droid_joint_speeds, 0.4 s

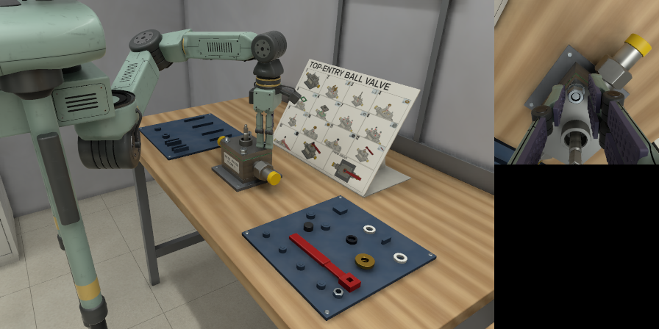R joints -59 111 74 117 64 94 -10, 624 -32 110, 0 0 -100, -78 -62 0, 26. Torso joints 587. Base. Camera 73 -834 534, 46 76 -46, 85 -52 0

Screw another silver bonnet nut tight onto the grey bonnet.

[-0.01, 0.00, 0.00, 0.00, 0.00, 0.00, -2.05, 0.79, 0.000, 0.000, 0.000, 0.000]
